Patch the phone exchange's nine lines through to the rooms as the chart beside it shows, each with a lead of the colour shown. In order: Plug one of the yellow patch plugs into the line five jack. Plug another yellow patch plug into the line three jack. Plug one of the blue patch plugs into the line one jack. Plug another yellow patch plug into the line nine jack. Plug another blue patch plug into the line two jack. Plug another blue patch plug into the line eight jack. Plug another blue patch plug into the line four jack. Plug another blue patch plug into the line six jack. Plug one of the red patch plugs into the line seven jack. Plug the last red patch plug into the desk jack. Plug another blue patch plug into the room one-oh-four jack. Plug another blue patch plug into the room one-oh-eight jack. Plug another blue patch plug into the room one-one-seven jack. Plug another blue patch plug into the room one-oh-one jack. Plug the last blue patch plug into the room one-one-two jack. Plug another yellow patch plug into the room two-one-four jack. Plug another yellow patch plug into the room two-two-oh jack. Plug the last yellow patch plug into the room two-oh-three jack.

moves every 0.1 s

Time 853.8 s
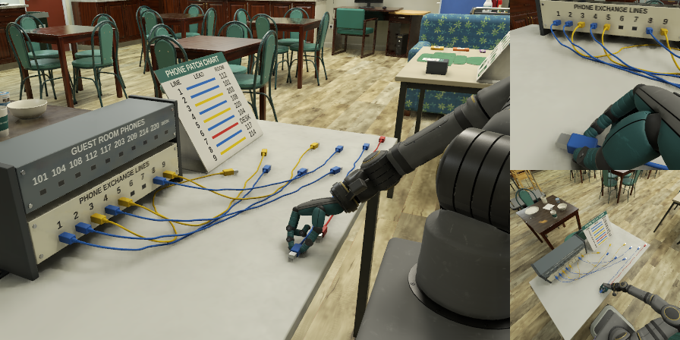C523 R520621438465574443415500553004t513527605i513550605m505537559e610538421

hold
hold
Rm500500497
hold
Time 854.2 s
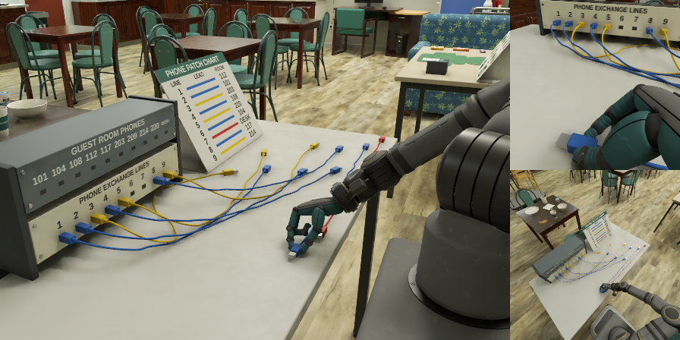C523 R520621438465574443415500553004t513527605i513551606m505537556e610538421

R499499500
R501493503500501500500m500500498
R501486507500503500500
R498479512500507500500
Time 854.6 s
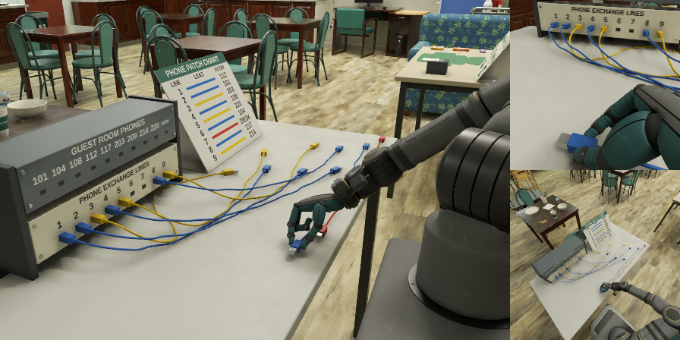C523 R520618439464574444416500554004t513527605i513551606m506537554e611536420

R492476515500512500500
R483477518500517500500
R473480518500521500500
R465485517500523500500
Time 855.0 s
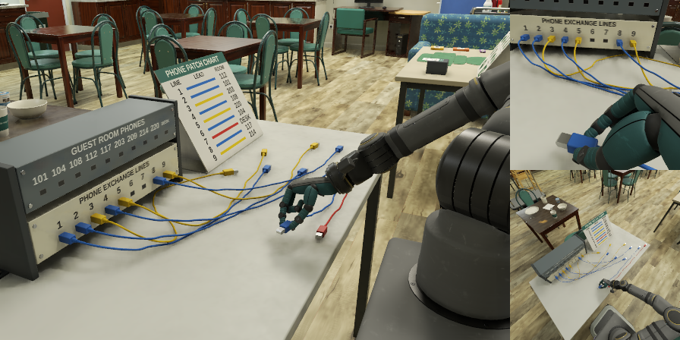C523 R514611445454574451428500569004t513527605i513551606m506537553e610531419

R461490516500524500500
R459493515500524500500
R458494514500524500500
R458495513500524500500
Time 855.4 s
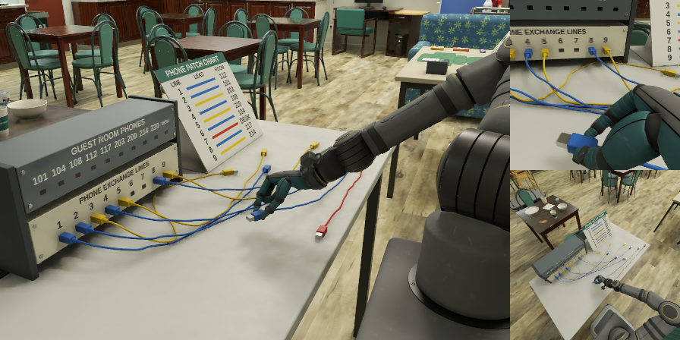C523 R500609450443574465448501586004t513527605i513551606m506537553e604531423

R458496513500524500500
R457496512500524500500e466508522
R457496512500524500500e461510522
R456496513501524500500e456510521
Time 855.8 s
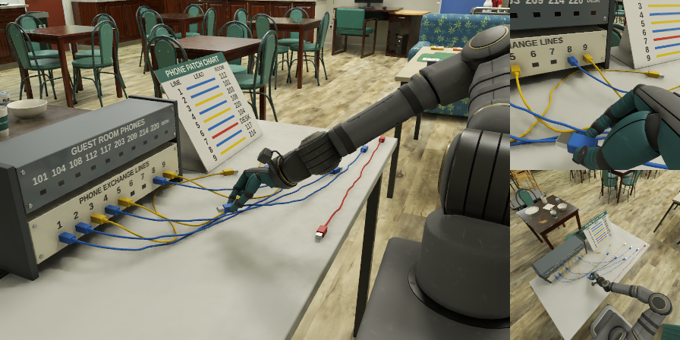C523 R486607455436574481473501596004t513527605i513551606m506537553e593532430

R456496513501524499500e451509518
R456496513501524499500e446509515
R456496512500524500500e445511512
R456497513500524500500e443513509
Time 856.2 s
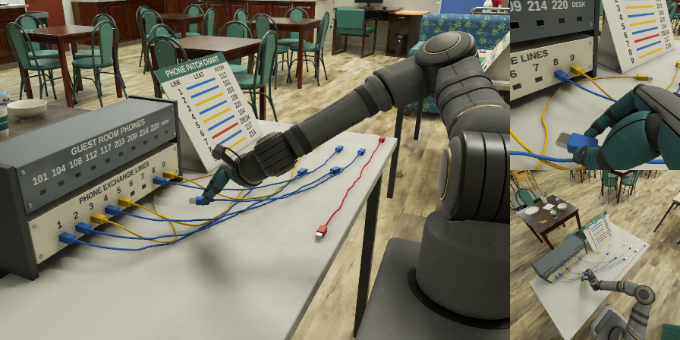C523 R472606460433574499499501600004t513527605i513551606m506537553e577535435

R456498513500524500500e441516505
R457500513501524499500e440519501
R457502513501524500500
R457505513500524500500
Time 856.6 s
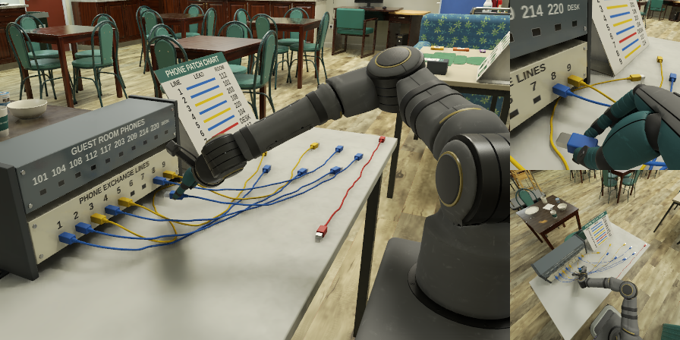C523 R458606465435575517526501597004t513527605i513551606m506537553e558541436

R457507514500524500500
R462509513500522500500
R467510512501519499500
R474510510501513500500
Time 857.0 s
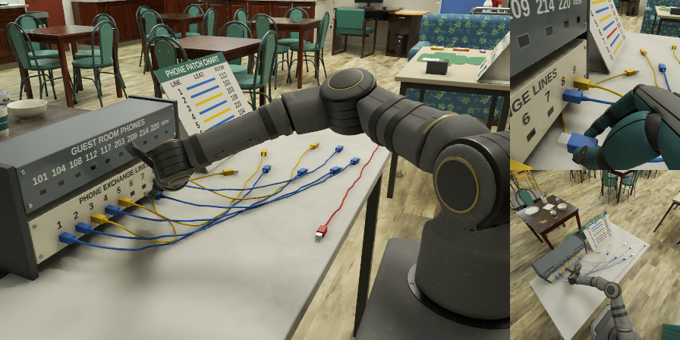C523 R447608469441575530546501589004t513527605i513551606m506537553e538548430

R480509508501508500500
R487506505
R494503503500502500500
hold
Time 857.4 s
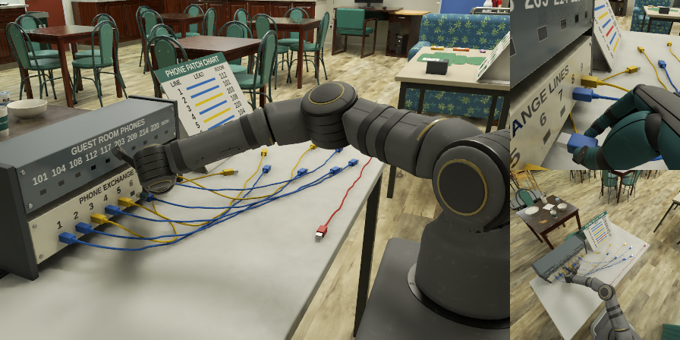C523 R442611472443575534553501585004t513527605i513551606m506537553e531553426

hold
R500500500
hold
R498499501500499499500
R495499502499498498500
R492498503
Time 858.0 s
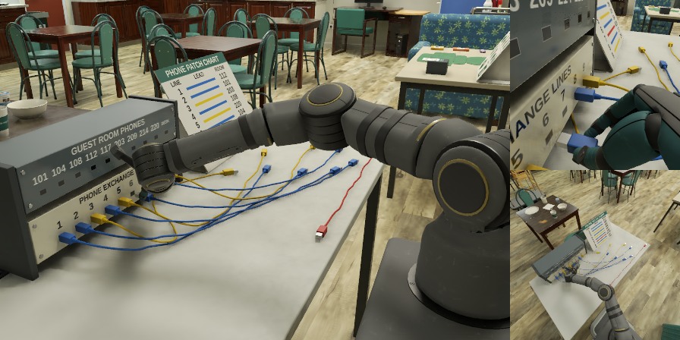C523 R441611472444576533552501586004t513527605i513551606m506537553e530553425

R491499503
R491499504
R491500504500499500500
R493500504
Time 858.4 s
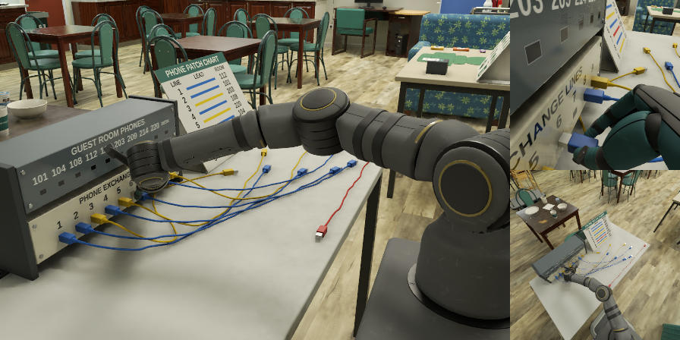C523 R438610473444576533551501586004t512527605i513551606m506537553e527555423

hold
R497500501
hold
Rt504512497i502488497m500501499
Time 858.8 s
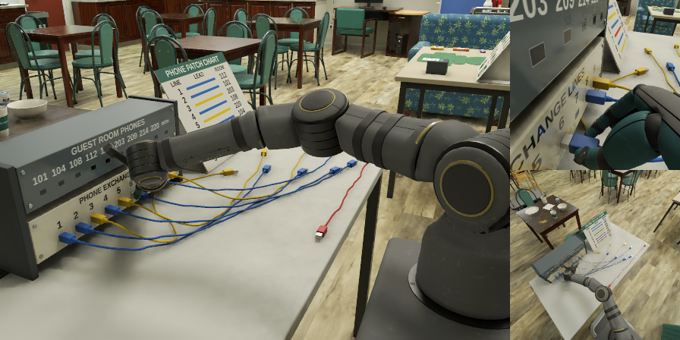C523 R438610473444576533551501586004t511527605i513551606m506537553e527555423

hold
Rt504514495i503485495m500501500
R497501501t504523490i505475489m500500501
R497500501t505531484i507467482
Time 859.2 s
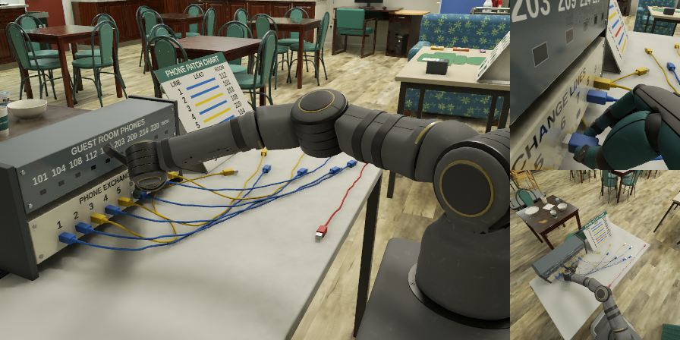C523 R437610473444576533551501586003t512529604i513551606m506538553e526555423

Rt505531484
hold
Rm500500499
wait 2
R496501501
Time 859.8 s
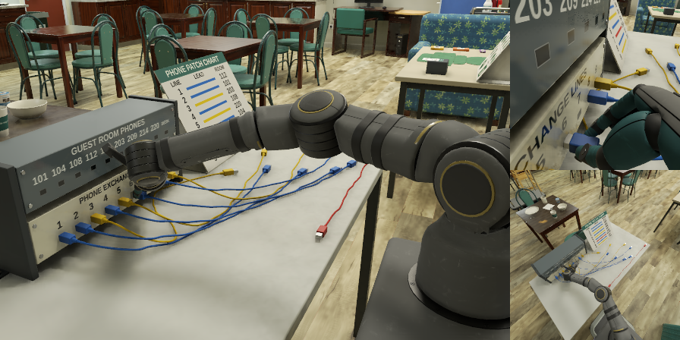C523 R437610474444576533551501586002t512529604i513551606m506538553e526555422

R495501501
R494501501
R494501501
R493501501
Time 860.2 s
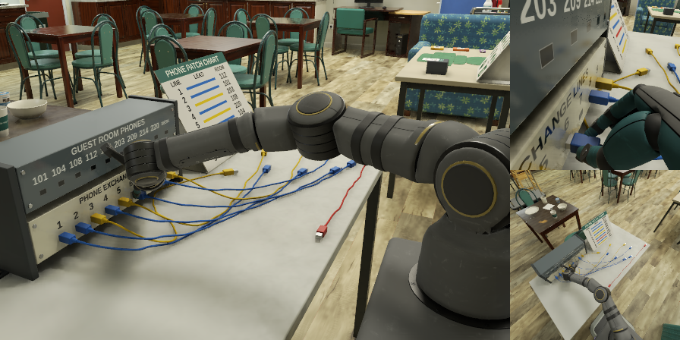C523 R436610474444576533551500586002t511530604i513551606m506538553e525556421

R493501501
R492501501
R492501501
hold
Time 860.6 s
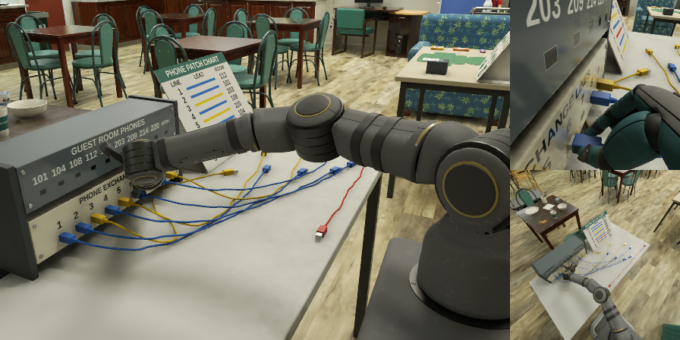C523 R436610474444576533551500586002t509531604i513552606m506538553e524556420

R492502501t509528486
R491502501
Rt507529485i507466481
hold
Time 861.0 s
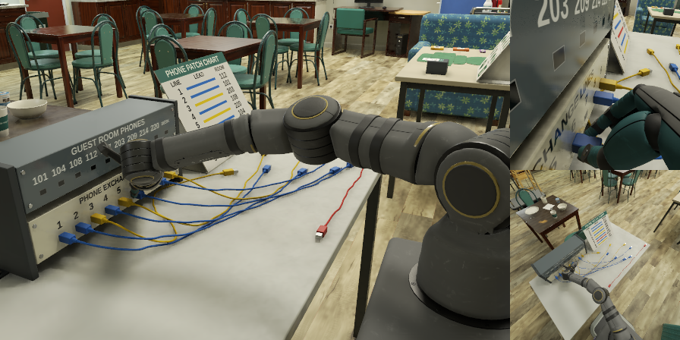C523 R435610474444576533551500586002t510531604i513552606m506538553e523557420

hold
hold
R498500501t503515494i503481493
R502498502t501500500i500499500
R503496503t500499500i500501500
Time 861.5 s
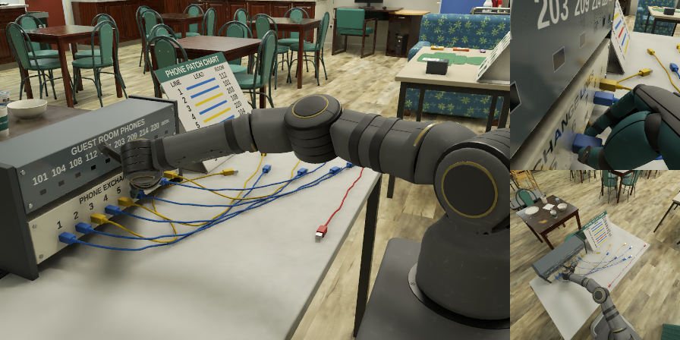C523 R435610474444576533551501586003t509530604i513553607m506538553e524556420

R503493502t500499500i500501500
R506484500t501499500i500502500
R513476496500499500500t501499500i500503500
R528475490500493500500t502493500i500506499m500499504e540472528
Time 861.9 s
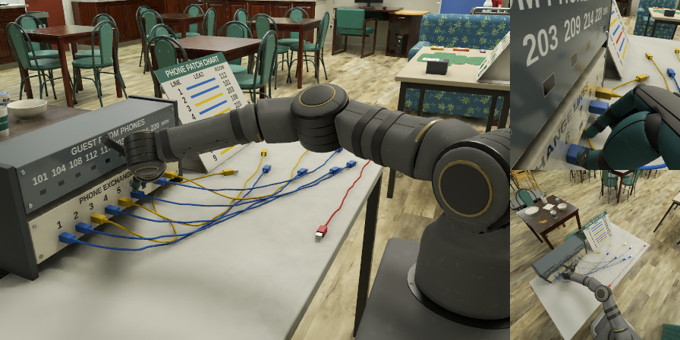C523 R437605474444576532550501587008t509527604i513556607m506538553e526553423

R543479485500487500500t503494500i500504499e560467535
R555486485500481500500i500502499m500499507e575466535
R560491487500477500500e581468527
R562496491500475500500i500499500m500500505e583472518
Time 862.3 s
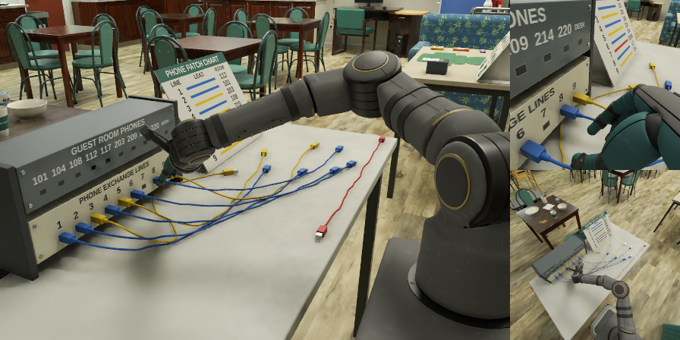C523 R454600469438576521531500595014t512521604i513559605m506536560e548542433

R562499494500475500500m500500502e583477509
R562501496499475500500m500500502
R562502498499474500500
R562502499499474500500
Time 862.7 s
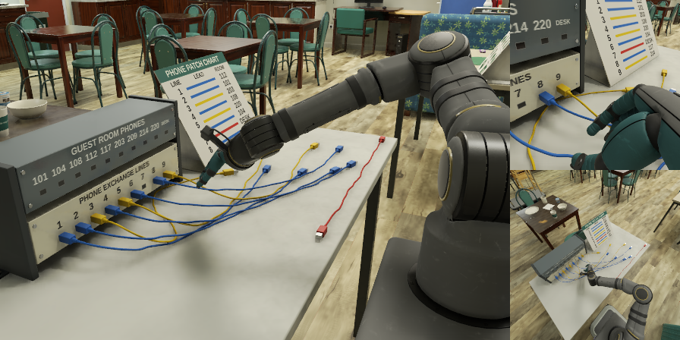C523 R474600468434575503504500600013t512521604i513558606m506536562e574535435

R562501500500474500500
R561501500500474500500e561482473
R561502500499474500500
R561502500499475501500
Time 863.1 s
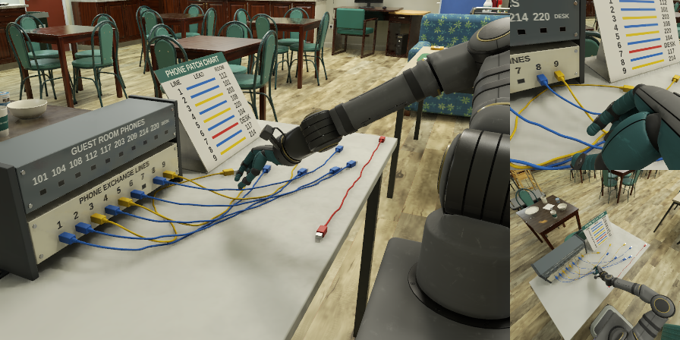C523 R494600468436575484475500597013t512521604i513558606m506536562e594529428

R561501500499475501500
R561501500499474501500
R561501501499474500500
R561501501499474500500
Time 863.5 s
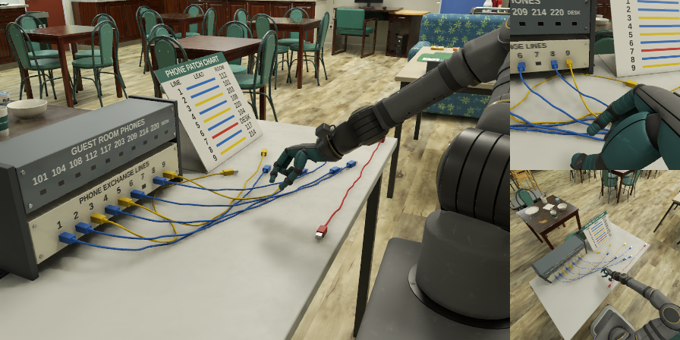C523 R514601467443575466449500586013t512521604i513558606m506536562e601522419

R560502501499474500500
R559506501499474500500
R557513500500475500500
R546521500499477500500
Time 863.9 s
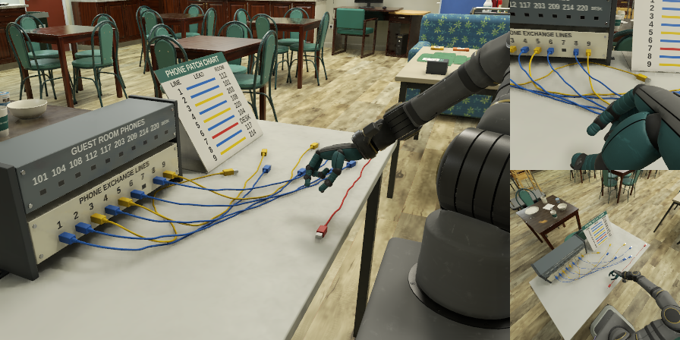C523 R533603467454575452427499569013t512521604i513558606m506536562e604522418

R533527500499480500500
R517527501499484500500
R507523501500489500500
R502515500500493499500
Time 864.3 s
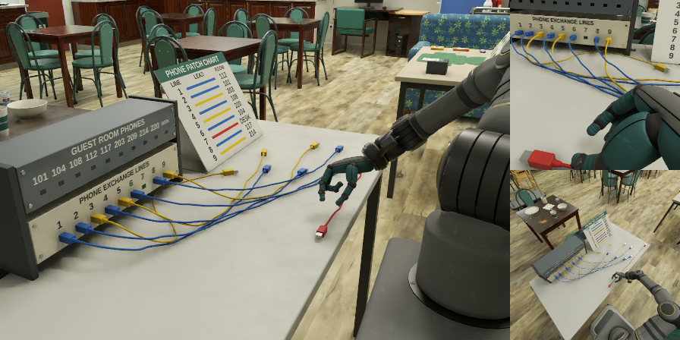C523 R540611467462574444416499555013t512521604i513558606m506536562e604531423

hold
hold
R499500500500500500500
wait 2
R496502494
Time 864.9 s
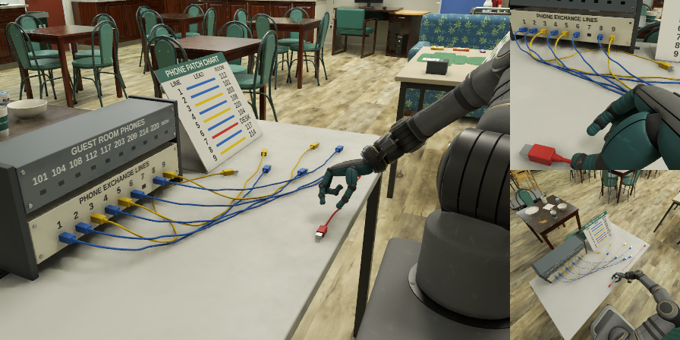C523 R540612467464574443416500554013t512521604i513558606m506536562e604532424

R493505488
R489508480
R487511475
R487514475
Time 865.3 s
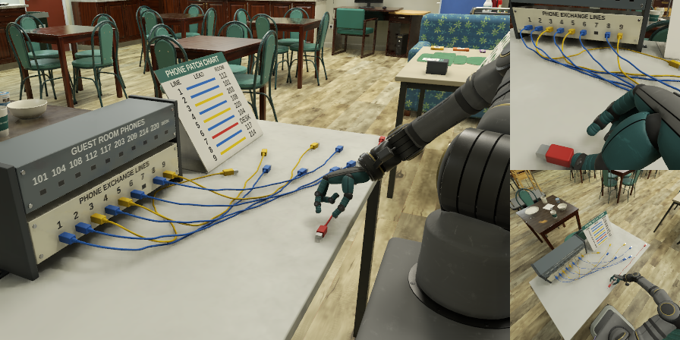C523 R536615461464574443416500554013t512521604i513558606m506536562e605531423

R489516478500501499500
R492516486
R496514492
R498509497
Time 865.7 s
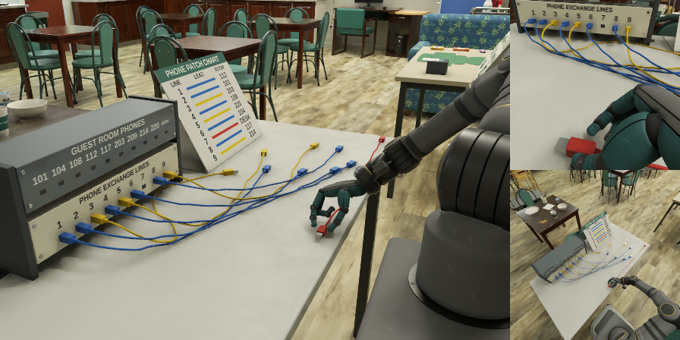C523 R534620456464574444416500554013t512521604i513558606m506536562e606533423

hold
hold
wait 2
Rt501503501i500494500
hold
